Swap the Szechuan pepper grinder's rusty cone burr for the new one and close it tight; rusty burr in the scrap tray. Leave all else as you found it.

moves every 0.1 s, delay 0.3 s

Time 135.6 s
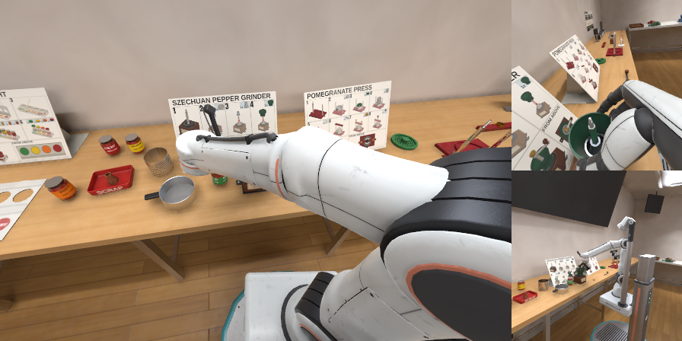C548 R497613375496575566600500506066t522507677i522625678m509564589r486561579l469560572e536528262 E499548

hold
Rt501519500i501481500
Rt500506500i500494500
Rt500499500i500501500
Rt500499500i500501500
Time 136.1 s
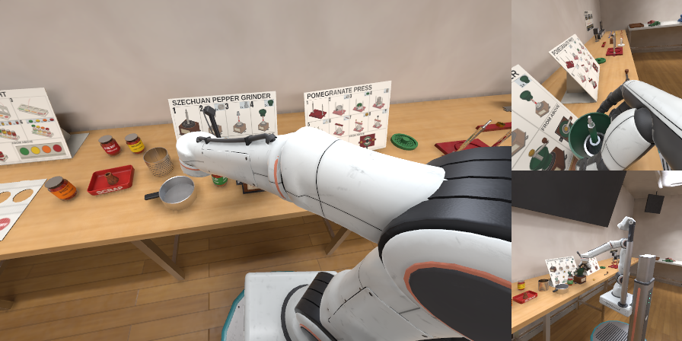C548 R497614375496575565600500506069t521505677i521627678m509564589r486561579l469560572e536528262 E499548

Rt500498500i500501500
Rt500498500i500502500
Rt500495500i500506500m500499503r500499502l500499502
R501500500t500489500i500512500m500499508l500500504
Rm500499508r500497508l500498505
Rm500500509r500498505l501497508
Rm500500508r500496506
Rm500499507r500497505l500500504
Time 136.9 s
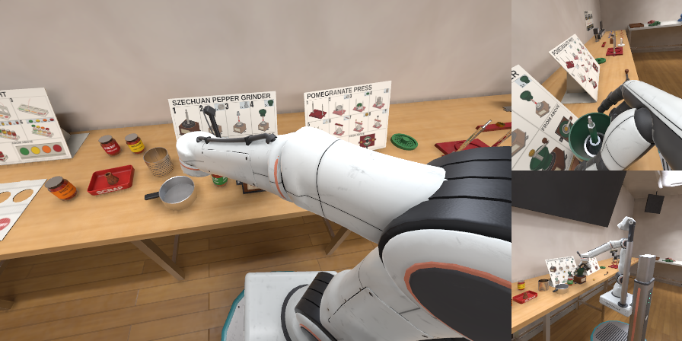C548 R497614375496575565600500506085t521494677i521639678m509563596r486559583l469559576e536528262 E499548

Rr500498504l501500503
Rr500500503
Rr500501502
R501498498r500501502l500499501
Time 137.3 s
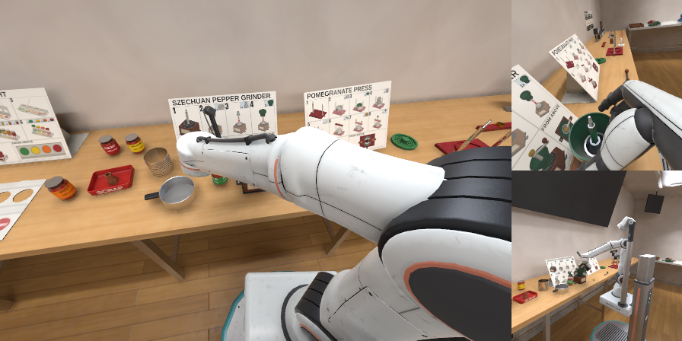C548 R497614375496575565600500506087t521493677i521640678m509562605r486555590l469557583e536528262 E499548

R501490493m500500501r500501502
R501480487
R502474483
R502472482l501500500
R502476484
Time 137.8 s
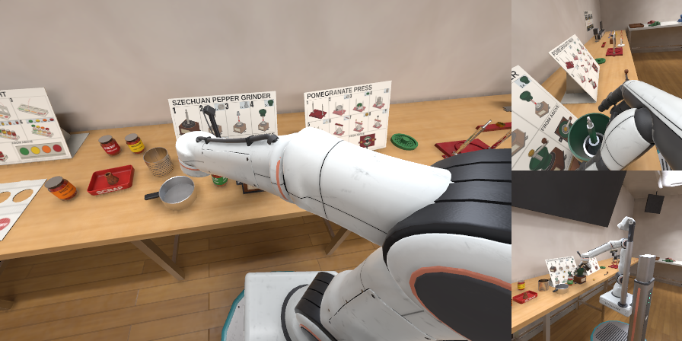C548 R498611373496575566600500506087t521493677i521640678m509562605r486556593l469555585e539528260 E499548

R501481487
R501489493
R500496498
hold
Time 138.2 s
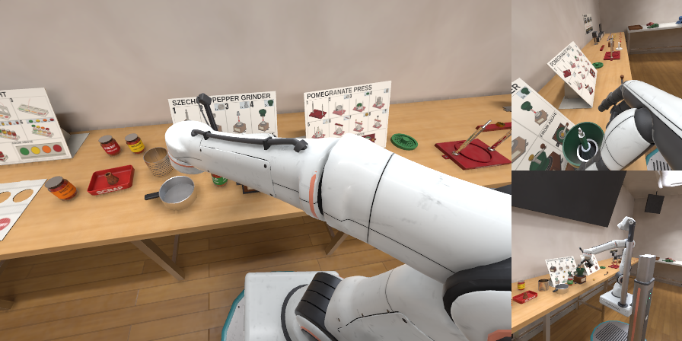C548 R498600366496575566600500506087t521493677i521640678m509562606r486557594l470555585e545528254 E499548

hold
hold
Rt500499500i502501500m499500506
Rt500496500i506504500m498507531
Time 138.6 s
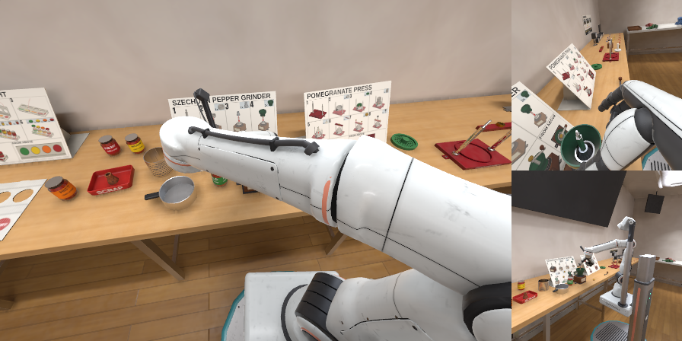C548 R498598365496575565600500506087t521493677i521640678m509562606r486557594l470555585e546528254 E499548

Rt500494499i509507499m498537560
Rt500494498i509507499m500572561
Rt500496499i506504499m502575536
Rt500497499m502545508
Rm501521500
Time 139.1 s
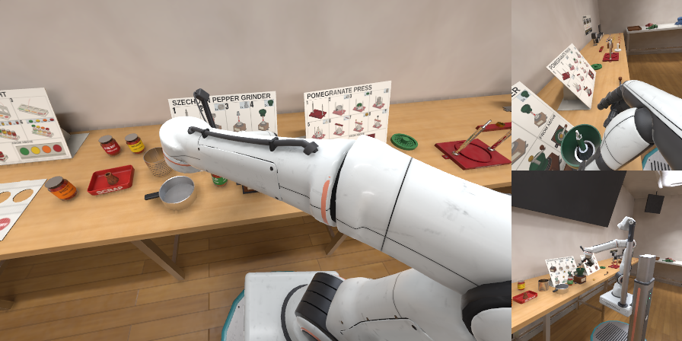C548 R498598365496575566600500506097t521489677i527645678m507570642r486557594l470555585e546528254 E499548

hold
hold
R514501500498500499500t500508502i500492501m500495500
R529503501496501499500m500495500
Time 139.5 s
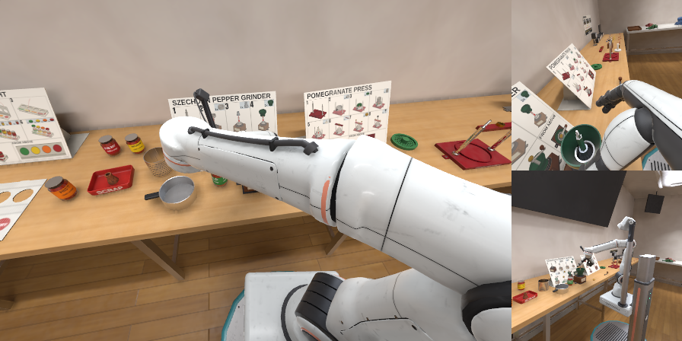C548 R498598365496575565600500506136t521485675i533648677m509644677r486557594l470555585e546528254 E499548

R542505501494501499500t500507501m500495500
R549507501492501499500t500501500i501500500m501500500
R553507501492501498500t500506501i500497501m500497500r500501499l500500499
R553507501492502498500t500501500i500499500m500498500r500501500l500501500
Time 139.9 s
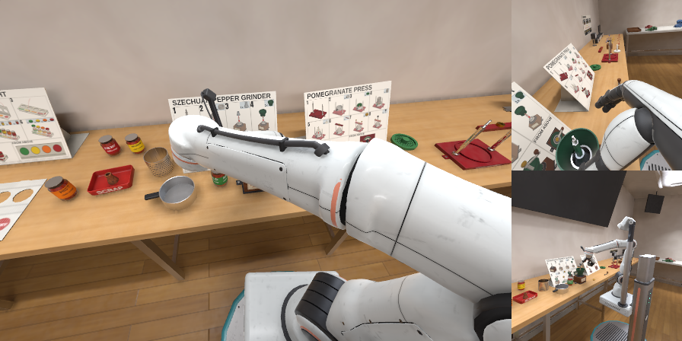C548 R504599365497577563600499506131t521490677i533641678m509645678r486557594l470555585e548529252 E499548

R554508501491502498500t500504501i500498500l500500499
R553508502492502497500t500510501i500495500m500495500r499500497l500500497
R553508502492502497500t500498500i500501500m500499500r499500500l500499500
R553508502492502497500t500495499r500500501l500500501
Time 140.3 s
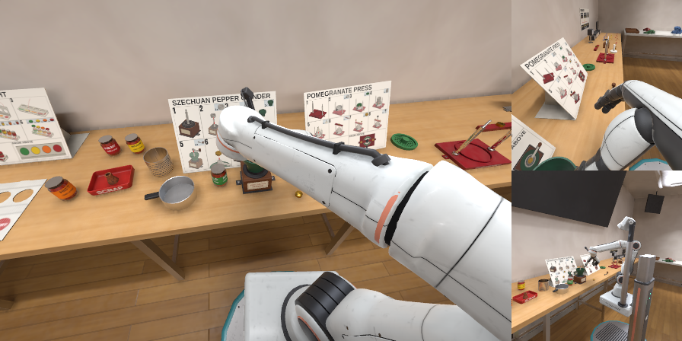C548 R528603365499585552600498505124t521495677i533639678m509642678r486557593l470556584e549531239 E499548

R553508502492502497500
R553509501492502497500
R552511501492501497500
R552513502492501496500
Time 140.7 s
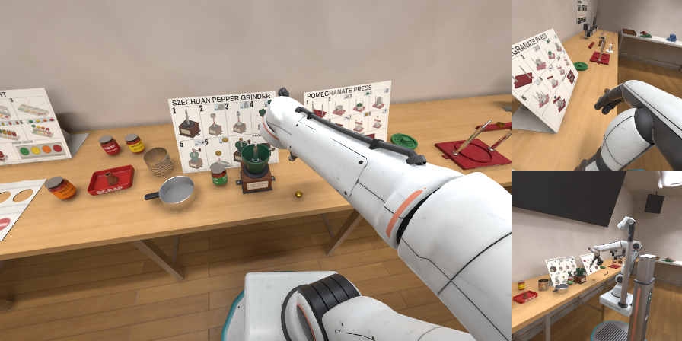C548 R551608366501591540600496505124t521494677i534640678m509640678r486557593l469555584e542531236 E499548

R551514502492501496500
R551516502492500496500
R551518502492499496500
R549521502492499496500
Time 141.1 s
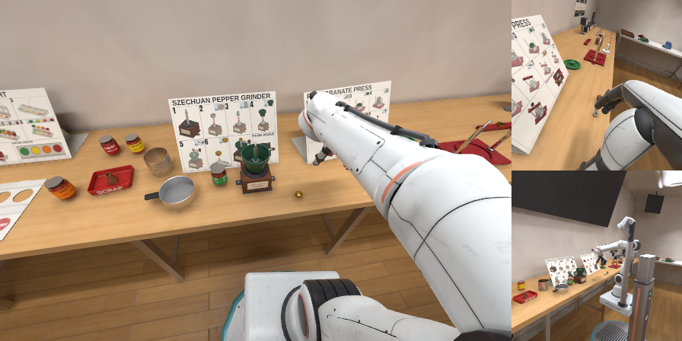C548 R574613366504596528600494505126t521493677i534640678m509640678r486557594l469556584e536530243 E499548

R548524502492498496500
R545526502493497496500
R544527502493497496500
R542527501493497496500
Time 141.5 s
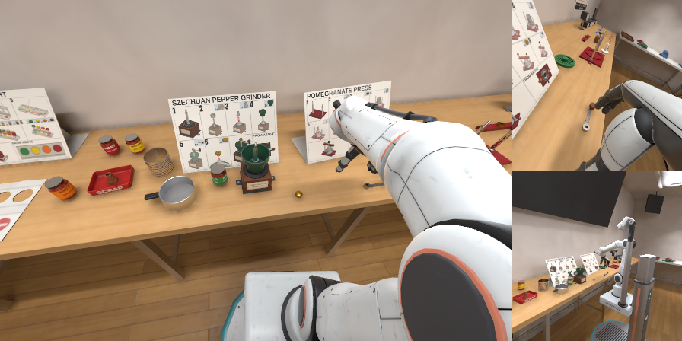C548 R593620367506598517599492508126t521493677i534640678m509640678r486557594l469556584e535528253 E499548

R534522501494498496500
R524515501496499497500
R512507500
hold
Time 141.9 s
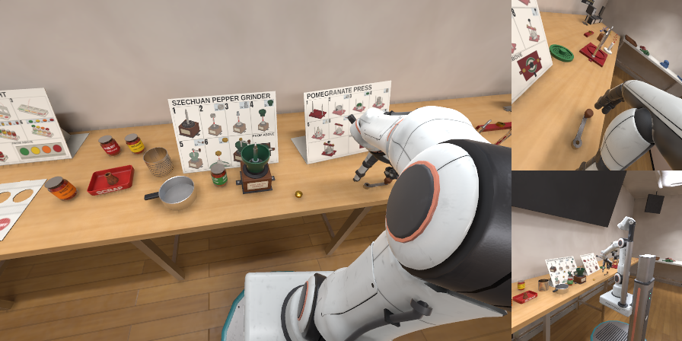C548 R612632367509599505599491514126t521493677i534640678m509640678r486557594l469556584e539528267 E499548

R500499499
hold
R500501501
R502507506500499499500
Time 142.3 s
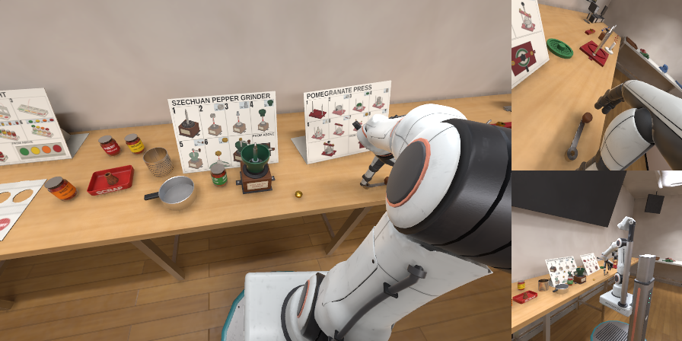C548 R619636367511599502598489516126t521493677i534640678m509640678r486557594l469556584e542529273 E499548

R504513511500498499500
R503516509
R501515503
R500514500
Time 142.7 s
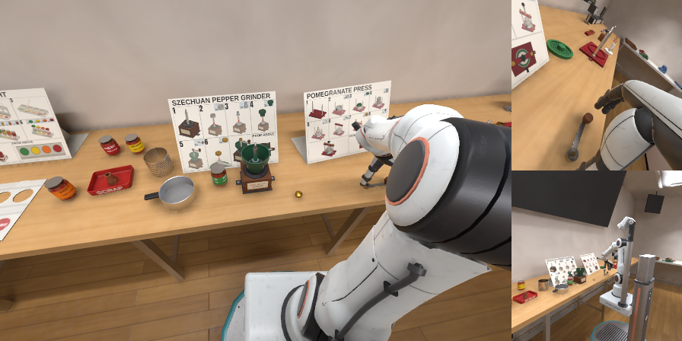C548 R619638368512599502598488516126t521493677i534640678m509640678r486557594l469556584e542529274 E499548

R500512500
R499507499
hold
R500501499
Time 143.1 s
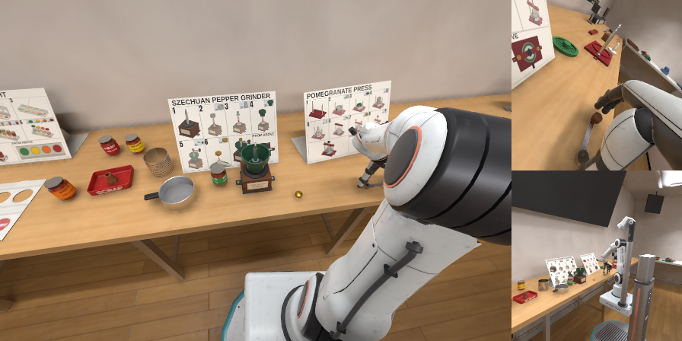C548 R620645371512599502598488517126t521493677i534640678m509640678r486557594l469556584e545530280 E499548

Rt500499500
Rt500502500i500498500m500498500
Rt500508500i500493500m500492500
R500500499t500511500i500489500m500488500
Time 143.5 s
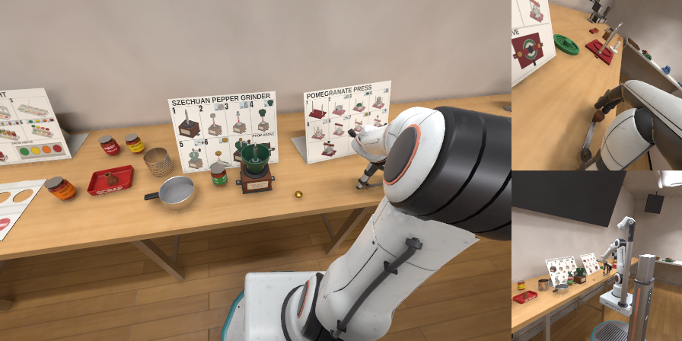C548 R620646371511599502598489517125t521493677i534640678m509640678r486557594l469556584e545530280 E499548

Rt500512500i500490500m500488500
Rt500512500i500490500m500488500
Rt500512500i500489500m500488500
Rt500504501i500501500m500501500
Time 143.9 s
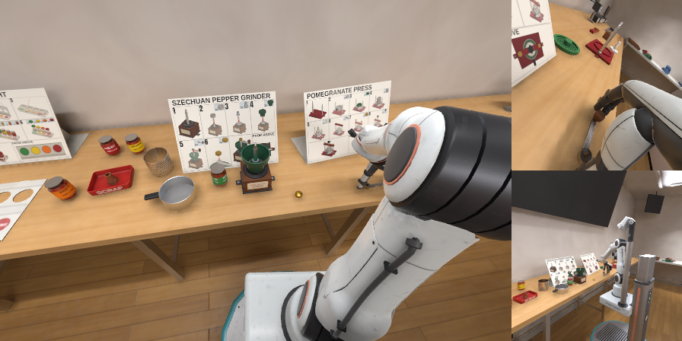C548 R620646371511599502598489517109t521500677i533630678m509631678r486557594l469556584e545530280 E499548

Rt500511501i499500500m500500499r500500497l501500498
Rt501517501i499496500m500498499r500500496l501501496
Ri499493500m500495499r500500496
Rt501517500i499491500m500493499r500500496l501501496
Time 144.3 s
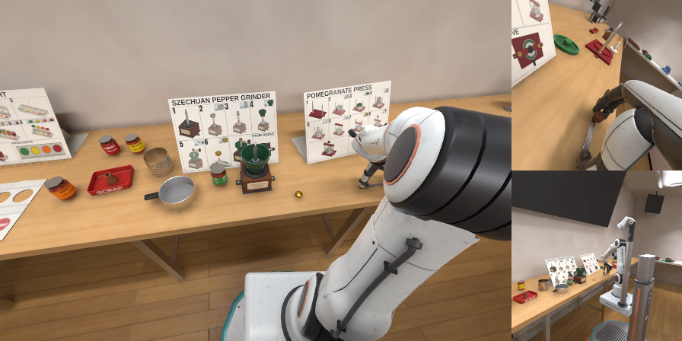C548 R620646371511599502598489517103t521502676i534627678m509625678r486557594l469556584e545530280 E499548

Rm500492499r500500496l501501497
Rr500500496l501501497
R500498500m501493500r500501496l500501497
R499489500
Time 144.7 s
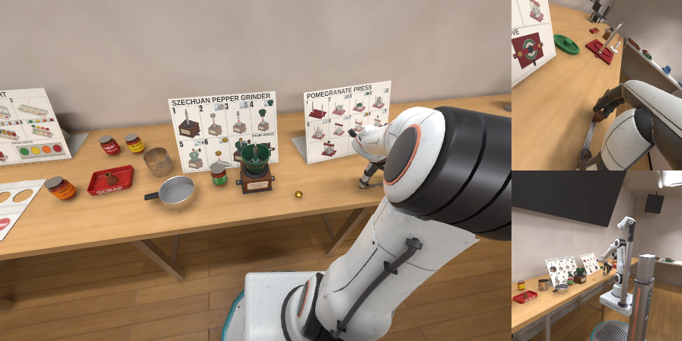C548 R620646371511599502598489517100t521504677i534627678m508625677r486557588l470557579e545530280 E499548

R497479499m501494500r499501496l500501497
R484473497
R469473496500501500500r499501497l500501497
R459474495500502500500
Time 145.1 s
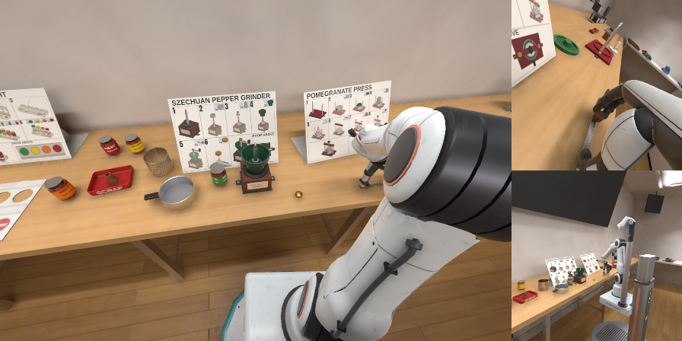C548 R620645371511599502598488517100t521505677i534627678m509624678r486558584l470558576e545530279 E499548

R454476495500503500500r500502498
R453478494
R452478495499502502500
R452478497
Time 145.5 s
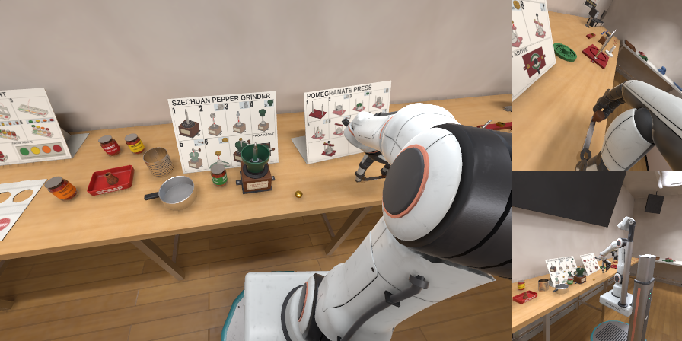C548 R606632369513599503598487515100t521505677i534627678m509625678r486559580l469559573e538528267 E499548

R452479498
R452479498
R452479499
R452480500
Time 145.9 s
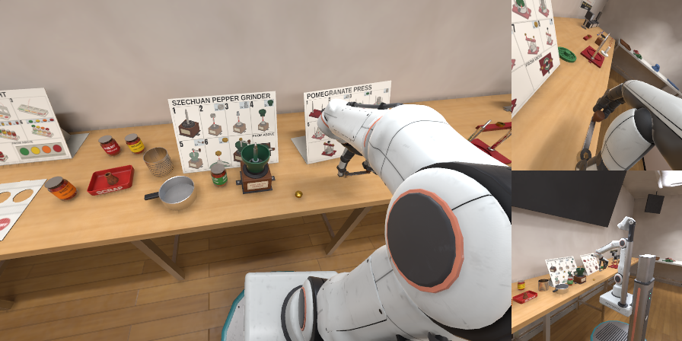C548 R586622367513599503598487512100t521505677i534627678m509625678r486560580l469559572e536528259 E499548

R451479501499499502500
R451479501
R452480501499499502500
R452481501499498502500
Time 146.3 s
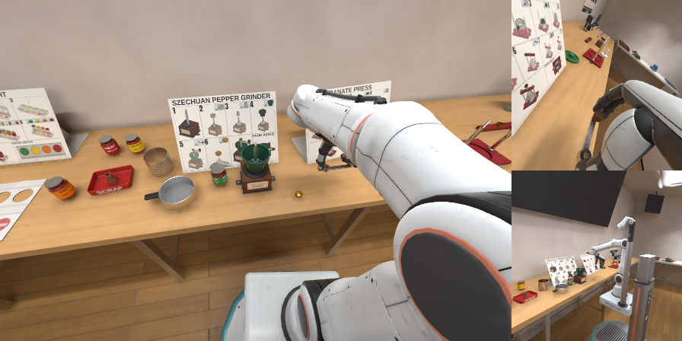C548 R567614367513599503598487512100t521505677i534627678m509625678r486560580l469559572e537528257 E499548

R452480501
R451480502499498501500
R451480503
R451480503
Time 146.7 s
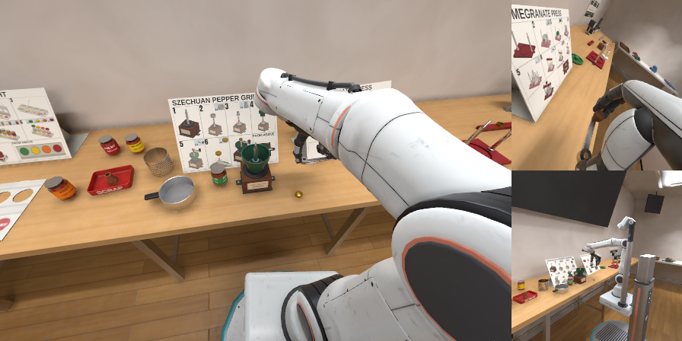C548 R544605367513599503598487514100t521505677i534627678m509625678r486560580l469559572e537528260 E499548

R452480503499499502500
R452481505
R455483508
R468489513499501501500
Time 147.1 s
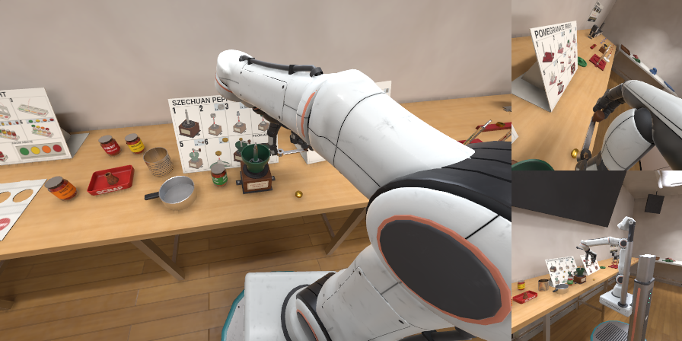C548 R523596368513599503598487516100t521505677i534627678m509625678r486560580l469559572e533528268 E499548

R484495515499502501500
R495499511
R499499503500501502500
hold
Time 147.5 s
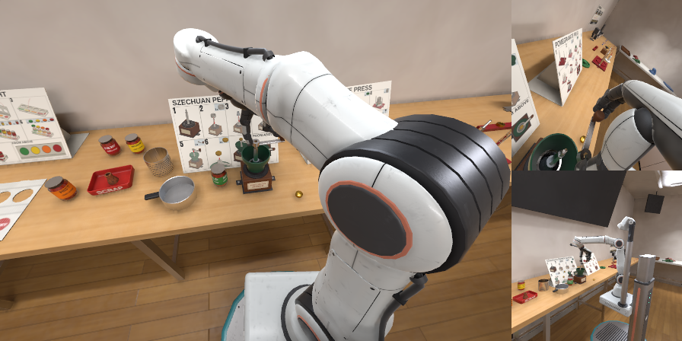C548 R506590372513599502598487515100t521505677i534627678m509625678r486560580l469559572e525530278 E499548

hold
Ri498491500r499501499
hold
R502499500
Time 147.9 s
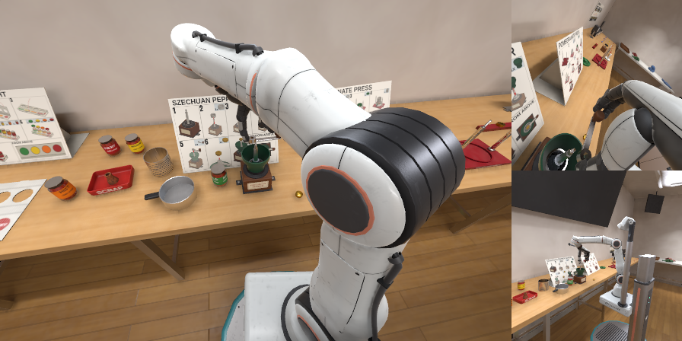C548 R505590374512599501598488513100t521505677i534627678m509625678r486560580l469559572e525530279 E499548

R502498499
hold
hold
hold
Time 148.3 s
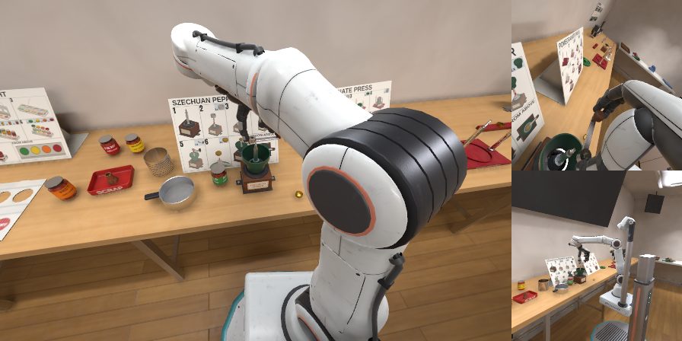C548 R505590374511599502598488514100t521505677i534627678m509625678r485561579l469559572e525530279 E499548

R505503505499499499500
R508506510498498499500
R508508511498498500500
R505508507499498500500
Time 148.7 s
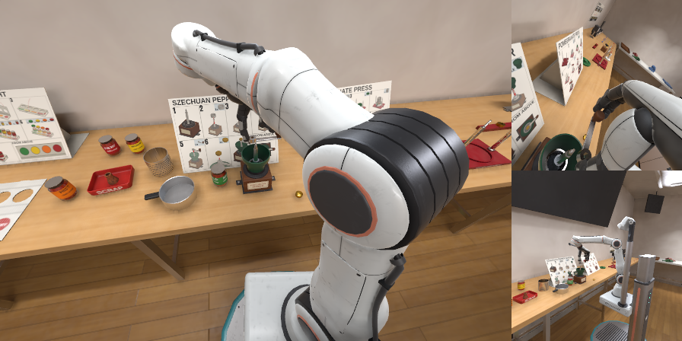C548 R506590375512599501598488514100t521505677i534627678m509625678r485561579l469559572e525530279 E499548

R503507503
R502506500500500500500
R501506499
R501505499
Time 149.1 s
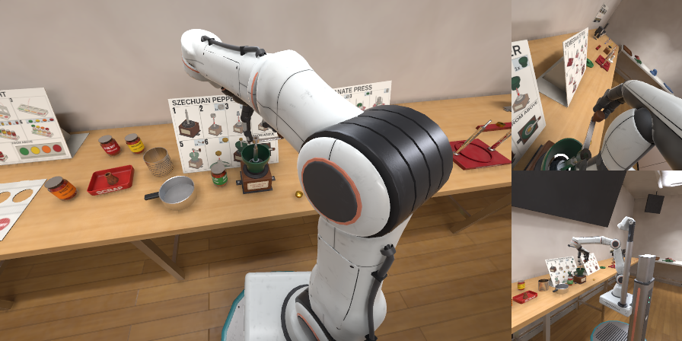C548 R508593378512599499598488517100t521505677i534627678m509625678r485561579l469559572e524531281 E499548

R501503499
hold
hold
hold
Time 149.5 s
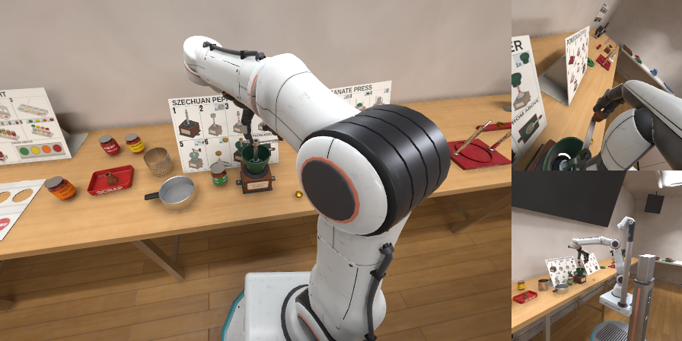C548 R508596378512599499598488517100t521505677i534627678m509625678r485561579l469559572e524531281 E499548

R501499498500504500500
R501500497500507501500
R501501498500505501500
R501502499
R501502499
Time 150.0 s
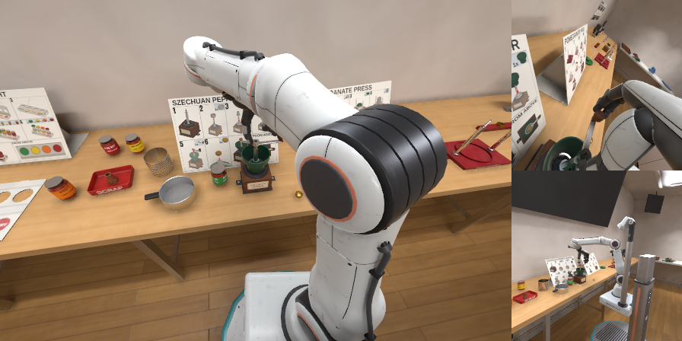C548 R508596378512599498599489512100t521505677i534627678m509625678r485561579l469559572e524531282 E499548

R501502499
R501501499
R501501499
hold
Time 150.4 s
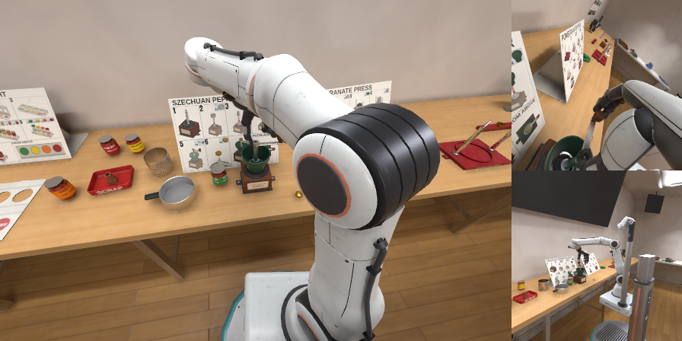C548 R508598378511599498599489510100t521505677i534627678m509625678r485561579l469559572e523531283 E499548

hold
hold
R501501500500499500500i497490500m502493499r500501500
R501504500501498500500
R500505500501498500500
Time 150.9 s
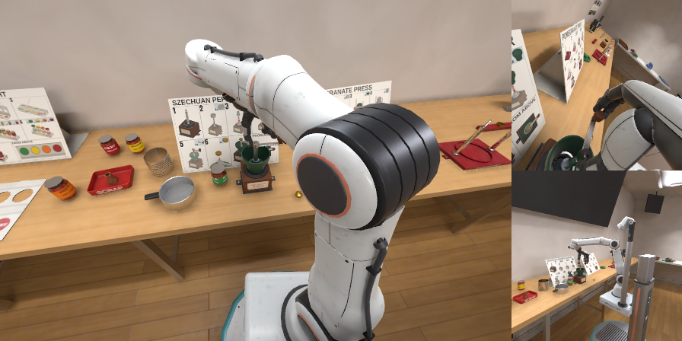C548 R508598377511599498599489510100t521505677i534627678m509625678r485561579l469559572e523531283 E499548

R500503500501498500500
R501502500
R501500499500499500500
hold
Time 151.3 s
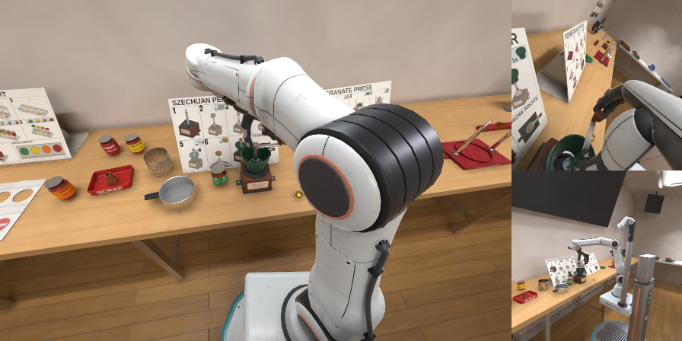C548 R508600378512599499598489513100t521505677i533627678m509625678r486561579l469559572e524531282 E499548

hold
Rt501512501i498493501m501495500
Rt500504500i499498500m500498500
Rt500499500i500501500m500501500
Rt500499500i500501500m500501500
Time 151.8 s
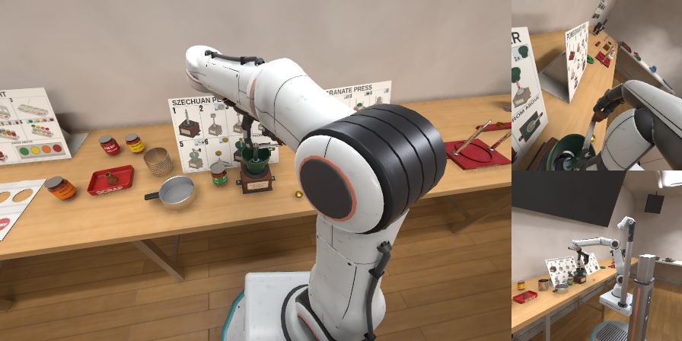C548 R508601378512599499598489514100t521505677i533627678m509625678r486561579l469559572e524531282 E499548

Rt500498500i500502500m500502500
Rt500498500i500502500m500503500
Rt500495500i500505500m500508500r500499502l500499502
Rt500491500i500511500m501514500r500500505
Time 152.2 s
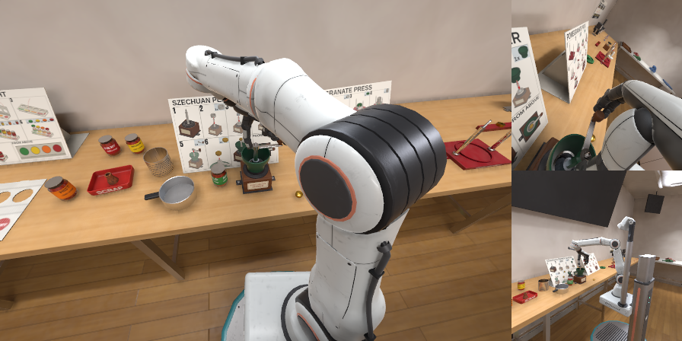C548 R508601378512599499598489514104t521503676i534629678m509626678r486561579l469559572e524531282 E499548

Rt500493500i500509500m500510500r500498505l501497507
Rt500497500i500503500r500497509l501499504
R501500500l501498508
Rm500499500r500501505
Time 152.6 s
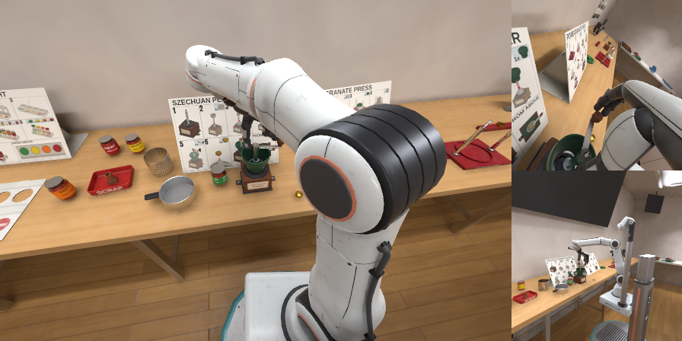C548 R508600378512599499598489514117t521497676i534636678m509635678r486560582l469558574e524531282 E499548

Rr500500503l501498504
R501499499r500500503l501500502
Rr500499502
R501497499t500503500i500497500m500497500
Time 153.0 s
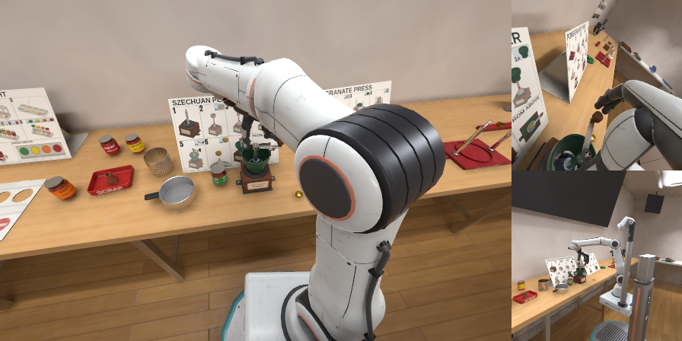C548 R508601378512599499598489514125t521494676i534639678m509639678r486558591l469555583e524531282 E499548

R501487499t500509500i500491500m500492500
R501476500t500512500i500488500m500488500
R504471504500496501500t500512500i500488500m500488500
R508472509500492501500t500512500i500487500m500488500
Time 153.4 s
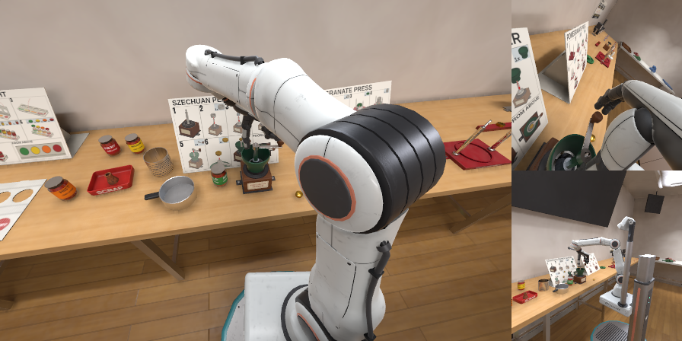C548 R508598378512599499598489514116t521498677i534635678m509635678r486558593l470555584e524531282 E499548

R512480514500488501500t500512500i500488500m500488500
R515489517500484501500t500511500i500488500m500488500
R519494514500482501500t500510500i500488500m500488500
R522495508501482501500t500510500i500488500m500488500
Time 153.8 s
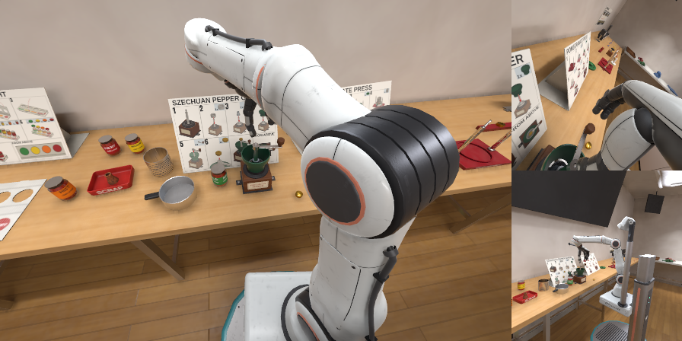C548 R510588381511599500597490522088t521511677i534620678m509621678r486558593l470555584e525531281 E499548

R524496502502482501500t500509500i500488500m500488500
R525497497501482501500t500509500i500490500m500489500
R526497493501481501500t500509500i500495500m500495500
R527498491501481501500t500499500i500499500m500499500
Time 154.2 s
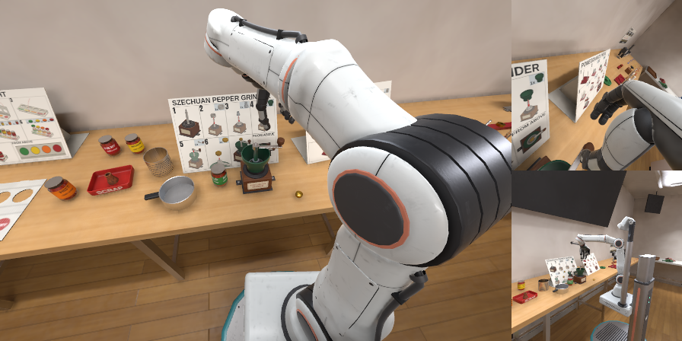C548 R519586387509600502586491550056t521526677i534603678m509603678r486558593l470555584e532528271 E499548

R528499488501482502500t501503499i500497499m500497499r500500499l500500499
R527501487501482502500t500501500i500499500m500498500r500499500l500500501
R524503487501482501500t500505500i500499500l500500501
R521506488500483501500t500504500r500500501
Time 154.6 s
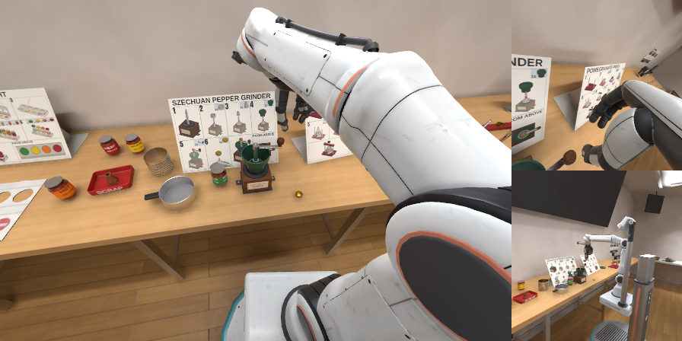C548 R530585384507600503569493572045t521531676i534597678m509598678r486558593l470555584e538528256 E499548

R518508488500483501500t500504500i500498500m500498500r500500499l501500499
R515509489501482501500t500501500i500500501m501500500r500501500l501500500
R512511490501482501500t500503500i500499500m500498500l500500499
R510514491500482501500t499500500i500501500m500501500r500500501l500500501
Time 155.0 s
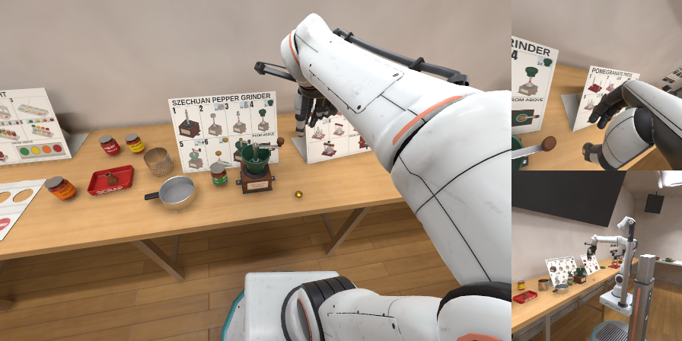C548 R539588379504600504547495588038t522536676i534596678m509596678r486557594l470555585e539530243 E499548

R508516491500482500500
R505517491500483501500t500499500l501500500
R503519492500483501500
R502520493500482501500
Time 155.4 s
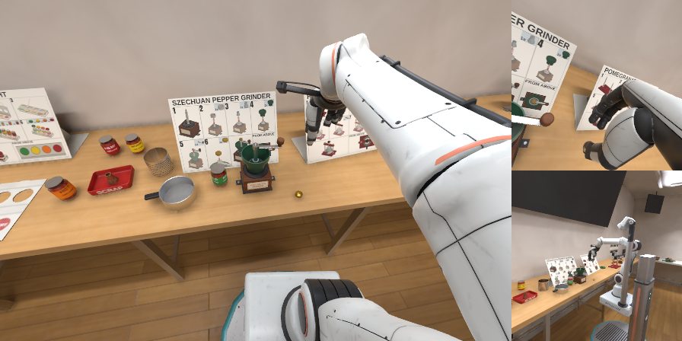C548 R543593376503600504524495597036t521538676i534596678m509595678r486557594l470555585e536531237 E499548

R501521493500482501500
R500521493499482501500
R500522493499482501500
R500521493499483501500
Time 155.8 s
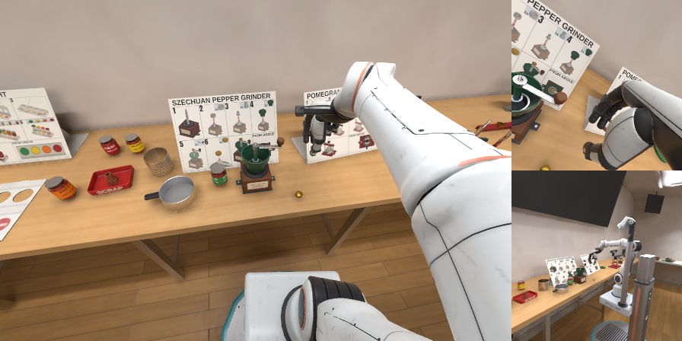C548 R544602372501600504493496600038t521537676i534596678m509596678r486557594l470555585e532532236 E499548

R500522493499483501500
R499521493499482501500
R500521493499482501500
R500521493499482501500
